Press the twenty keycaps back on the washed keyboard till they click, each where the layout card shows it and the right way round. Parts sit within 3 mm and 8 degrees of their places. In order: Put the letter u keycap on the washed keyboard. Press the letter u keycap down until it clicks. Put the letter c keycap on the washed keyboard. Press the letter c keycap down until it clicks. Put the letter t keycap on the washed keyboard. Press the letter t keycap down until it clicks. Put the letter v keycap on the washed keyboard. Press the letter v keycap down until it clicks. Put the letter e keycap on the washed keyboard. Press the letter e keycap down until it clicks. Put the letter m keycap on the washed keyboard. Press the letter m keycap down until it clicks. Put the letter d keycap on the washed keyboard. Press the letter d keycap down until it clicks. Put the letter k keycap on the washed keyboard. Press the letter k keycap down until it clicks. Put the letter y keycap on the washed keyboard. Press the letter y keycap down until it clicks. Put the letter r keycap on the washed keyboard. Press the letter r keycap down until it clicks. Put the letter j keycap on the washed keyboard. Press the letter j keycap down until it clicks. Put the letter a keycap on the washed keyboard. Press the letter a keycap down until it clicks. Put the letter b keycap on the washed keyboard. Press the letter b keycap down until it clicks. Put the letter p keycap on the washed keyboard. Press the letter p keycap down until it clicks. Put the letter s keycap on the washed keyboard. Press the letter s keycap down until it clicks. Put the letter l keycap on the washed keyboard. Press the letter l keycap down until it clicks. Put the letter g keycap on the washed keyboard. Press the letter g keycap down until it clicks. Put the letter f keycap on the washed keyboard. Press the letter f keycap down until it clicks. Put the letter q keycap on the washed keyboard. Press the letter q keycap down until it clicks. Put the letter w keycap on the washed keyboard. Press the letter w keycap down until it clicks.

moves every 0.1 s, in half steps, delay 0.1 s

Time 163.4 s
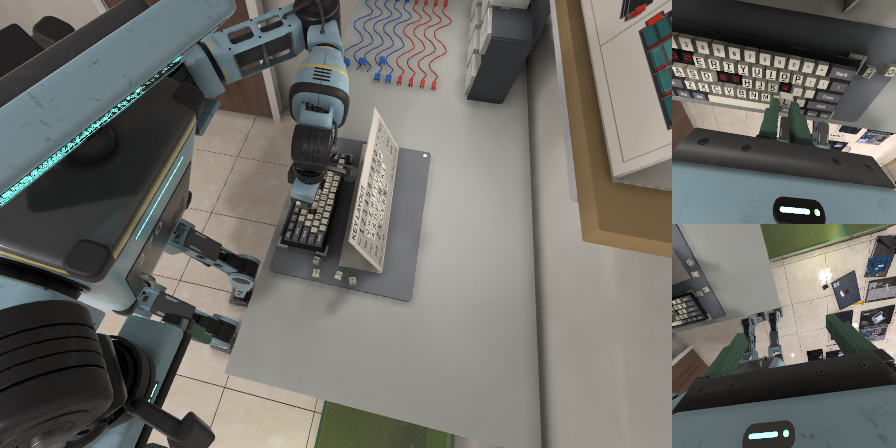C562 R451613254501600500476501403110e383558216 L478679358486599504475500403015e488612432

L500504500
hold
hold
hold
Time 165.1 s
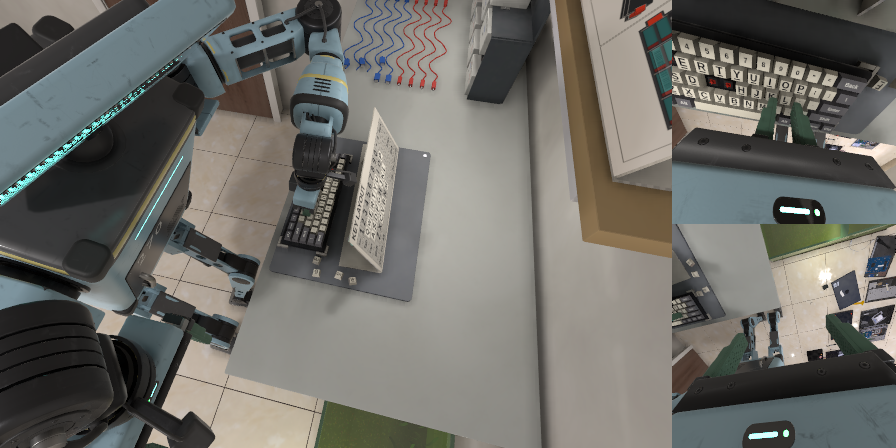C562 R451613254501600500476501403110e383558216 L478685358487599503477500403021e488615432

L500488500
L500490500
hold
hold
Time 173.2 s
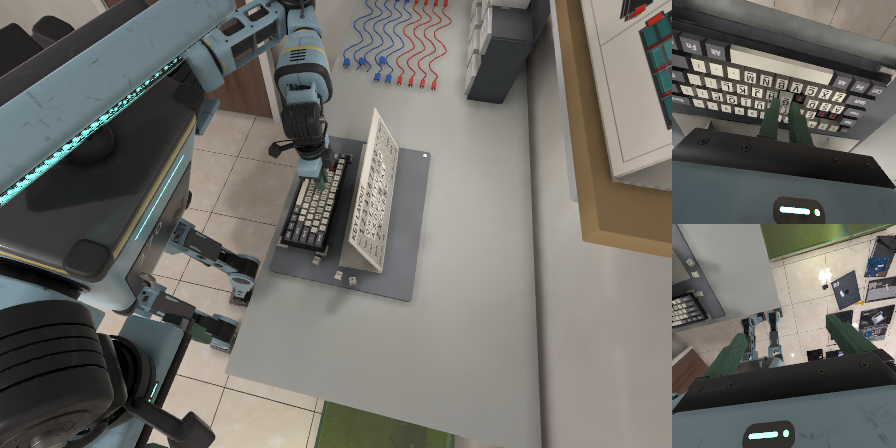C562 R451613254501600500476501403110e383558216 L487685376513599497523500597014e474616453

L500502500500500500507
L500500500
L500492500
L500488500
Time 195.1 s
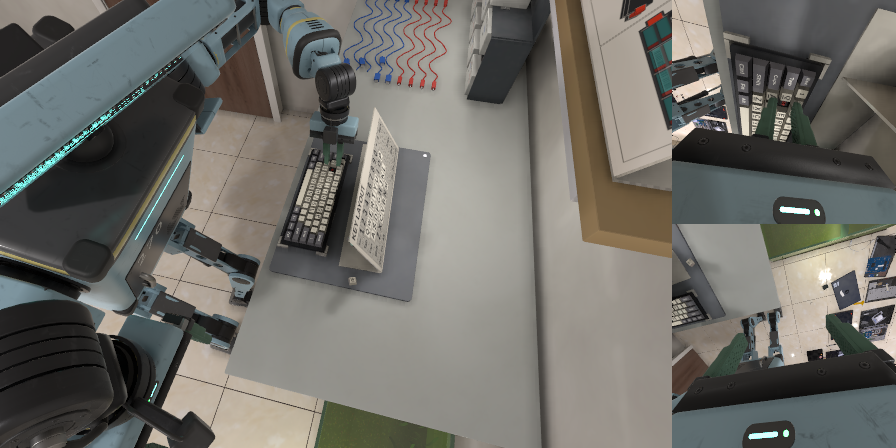C562 R451613254501600500476501403110e383558216 L493683392494597475597500477021e453618468

hold
hold
L500502500500500500479
hold
L500500500
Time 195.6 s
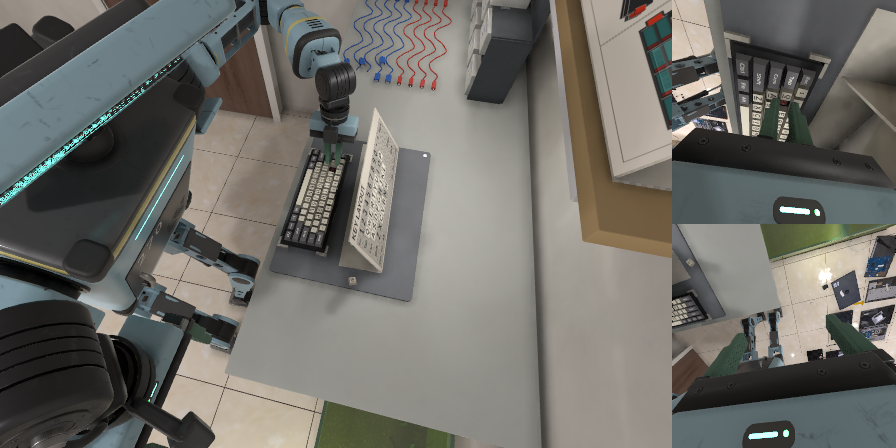C562 R451613254501600500476501403110e383558216 L493683392494597475597500477000e453618468

hold
L500502500
L501510501
L501516501
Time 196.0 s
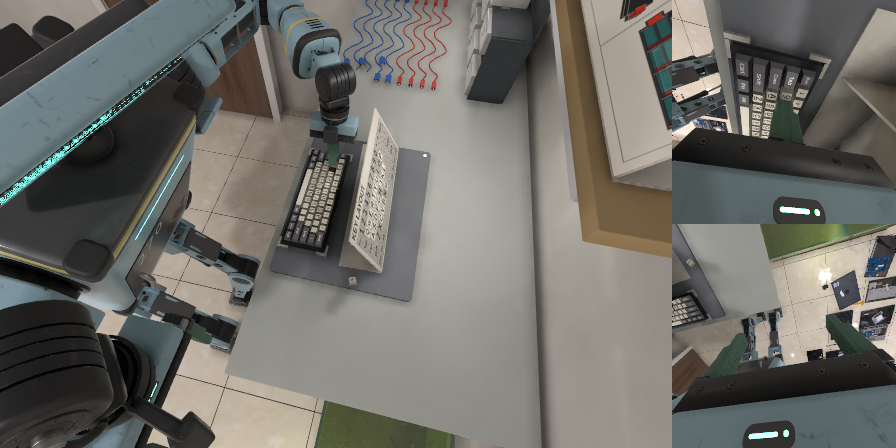C562 R451613254501600500476501403110e383558216 L493684392494597475597500477000e453618468

L500518500
L499516499
L500520500
L500520500
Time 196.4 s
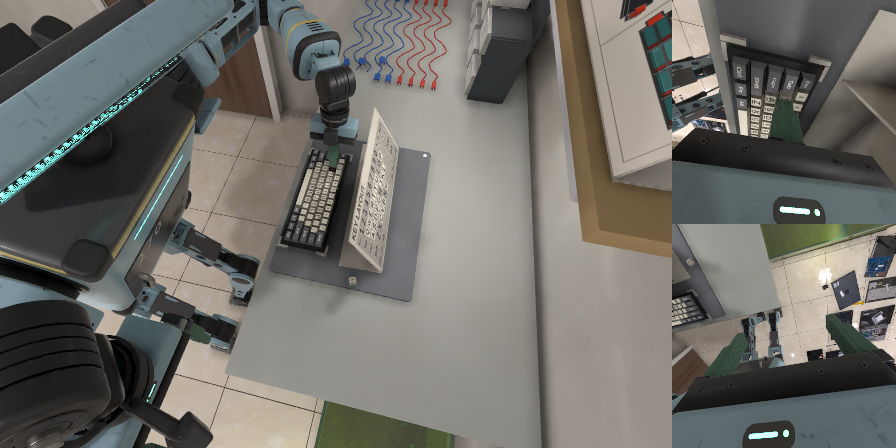C562 R451613254501600500476501403110e383558216 L493685392495597475597499477000e453618468

hold
hold
L499504499
L497490497
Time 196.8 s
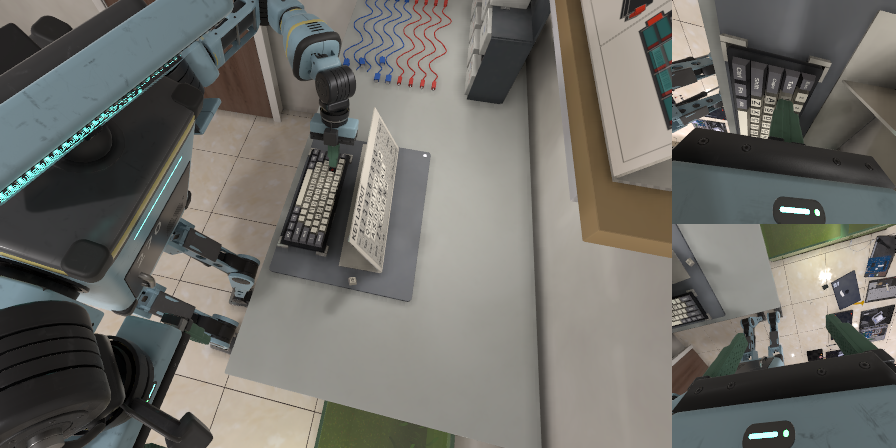C562 R451613254501600500476501403110e383558216 L493685392495597475597500477000e453618468

L492478482503504500500
L485468462508512497526
L480468433515524495500e571464451
L477472409521534492500e600452423
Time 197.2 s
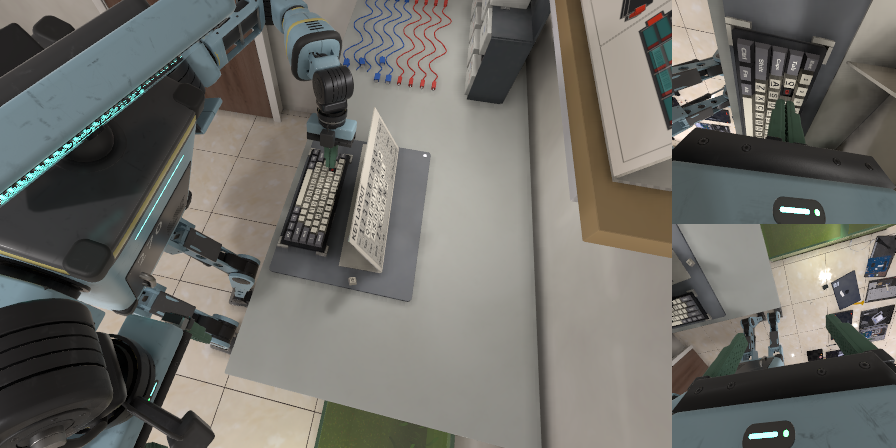C562 R451613254501600500476501403110e383558216 L491680385494598481595500468016e461614463

L480476398524540489500e610446394
L485480397525544487500e605448376
L490480399523546483500e590448363
L495484398523546481500
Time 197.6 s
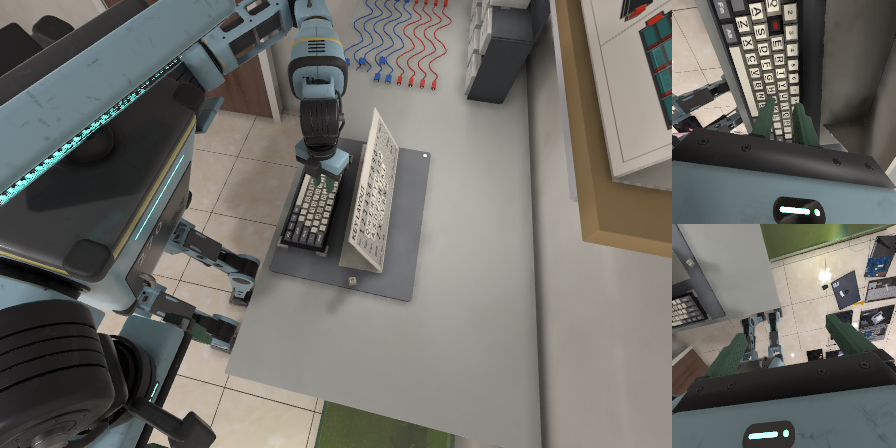C562 R451613254501600500476500403110e383558216 L488675363501600501580500439026e483603437

L502486397522546479500
L506490395520548478500
L512492395519548474500e524472354
L518496394516548474500e509474365
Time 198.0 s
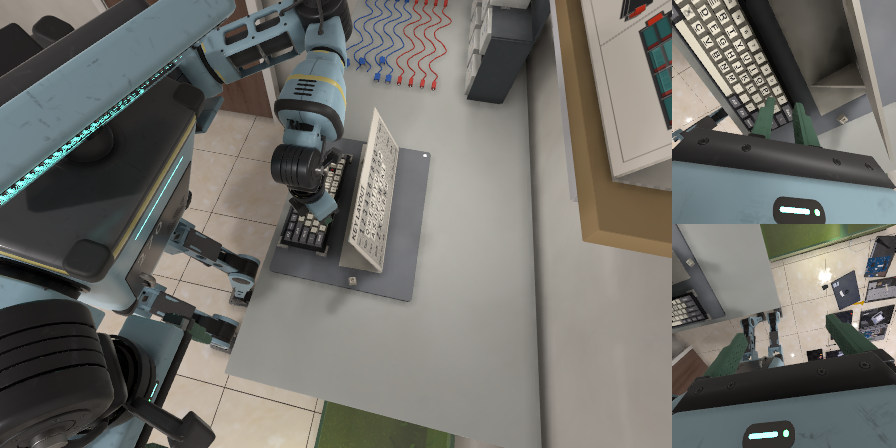C562 R451613254501600500476500403110e383558216 L489673340521597513553500415026e493596405

L528502395513546474500
L536512395509546473500
L544530410506538476500
L548544433503528481500
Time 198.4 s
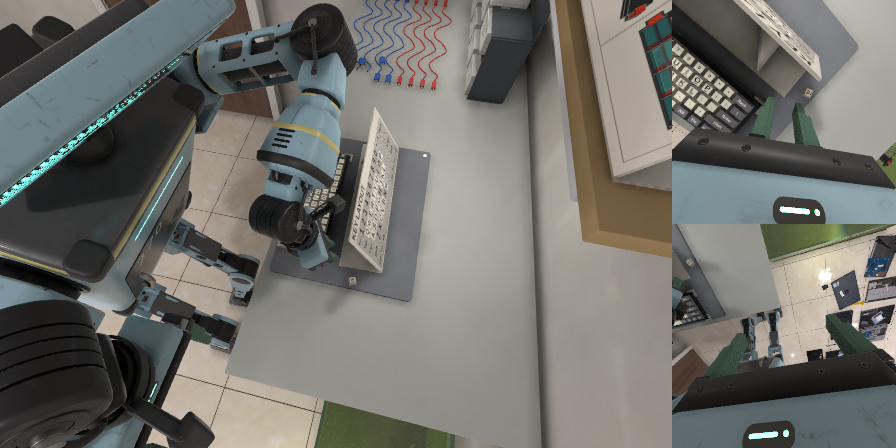C562 R451613254501600500476501403110e383558216 L497675319542590510524500403026e493596382

L542546460502518489500
L532540483500508494500e502520483
L520526496
L510514501
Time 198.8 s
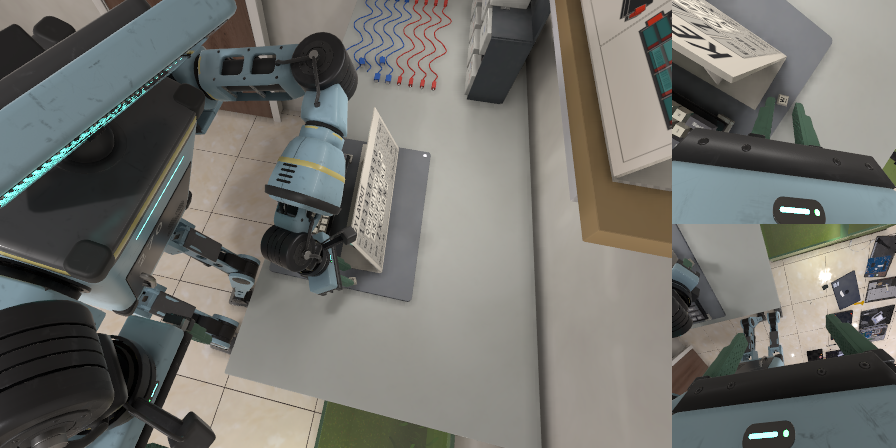C562 R451613254501600500476501403110e383559216 L503684313548587507516500401026e493601376

L503506503
hold
hold
hold
L504508501500502500500
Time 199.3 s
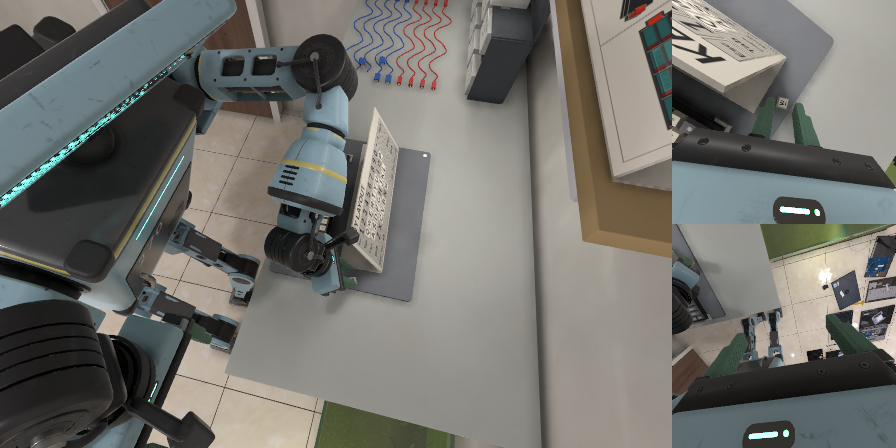C562 R451613254501600500476501403110e383559216 L504684314548588507516499401026e493602377

L510516504501504499500
L513520504
L513520501500502500500
L510518501
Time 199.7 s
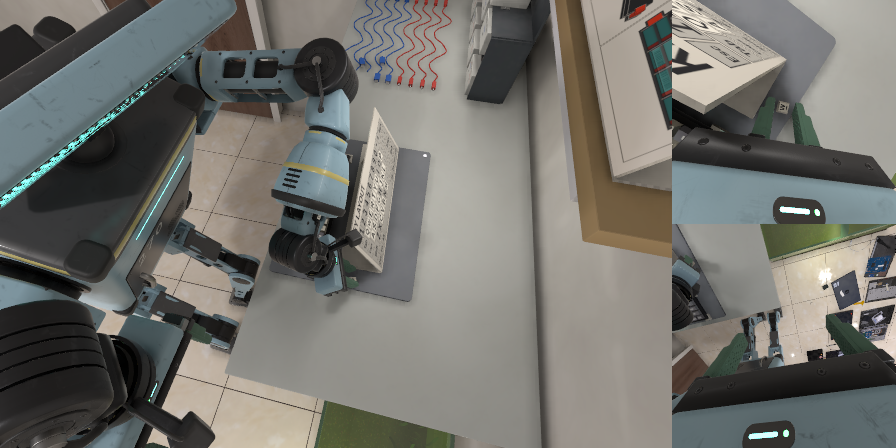C562 R451613254501600500476501403110e383559216 L506688314548587507514500401026e494604377

L507512501
L504506501
L503504500500500500483
hold
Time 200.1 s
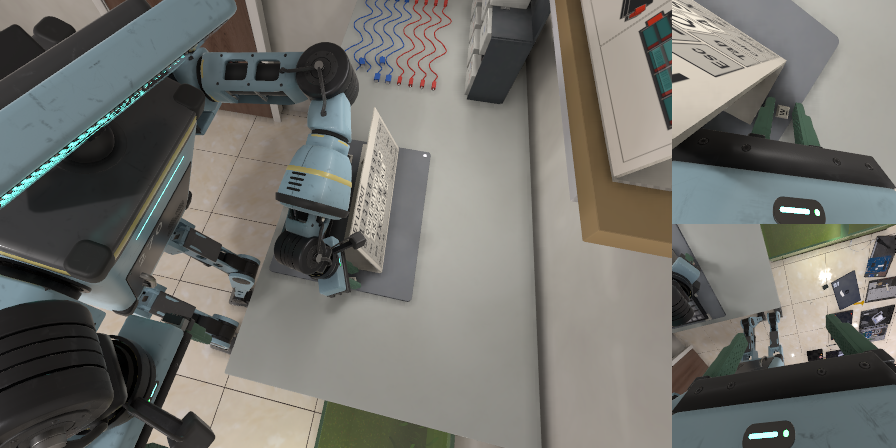C562 R451613254501600500476501403110e383559216 L507690314548587507514500401020e494606377

hold
hold
L499498501
L494492500
L490482499500502500500
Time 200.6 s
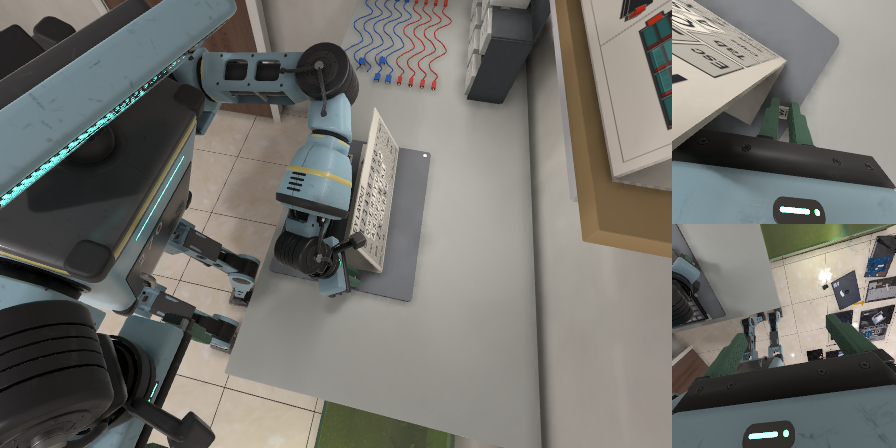C562 R451613254501600500476501403110e383559216 L507689314548587506514500401014e494605377

L483468498500512500500
L474452498500526500500e497462521
L463432505501546501500e492444541
L454418515501560501500e489432568
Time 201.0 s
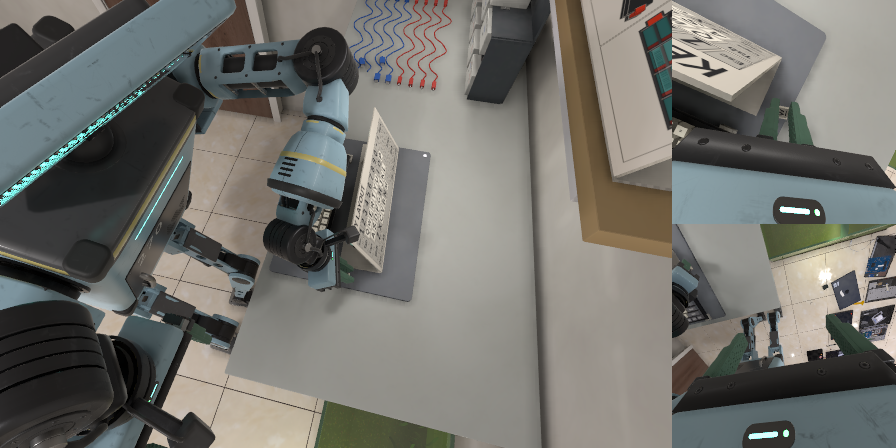C562 R451613254501600500476501403110e383558216 L502679314549587497494500400014e493597382

L452424538500568500500e488442600
L460436559500568500500
L473458581501566501500
L480476596501564501500
